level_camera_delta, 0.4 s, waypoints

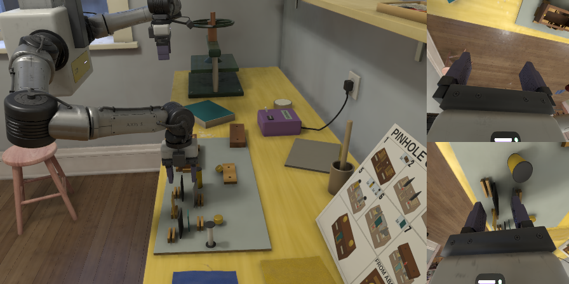R -101 525 824, 2 100 0, 100 -2 3, 52. L -185 289 1281, 0 100 0, 6 0 -100, 94. Base. Camera 607, -1 46 89, 100 3 0

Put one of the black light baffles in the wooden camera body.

R497511499500500502472 L496497502500500501500 B500500500
